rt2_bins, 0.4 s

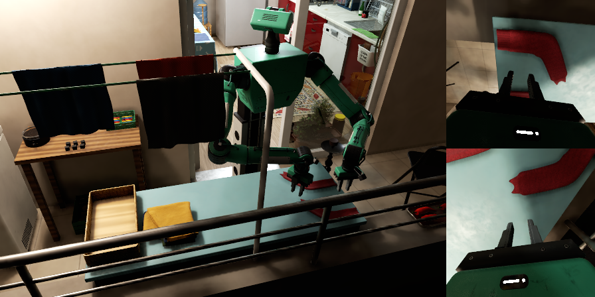R 543 -97 927, -1 -1 -100, 93 37 -1, 31. L 611 122 925, -1 0 -100, -27 -96 0, 32. Base. Camera 1483 -902 2013, -75 33 -58, 40 91 1

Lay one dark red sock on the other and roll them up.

0 122 167 106 129 129 133 182 167 155 106 129 128 142 181 128 128 128
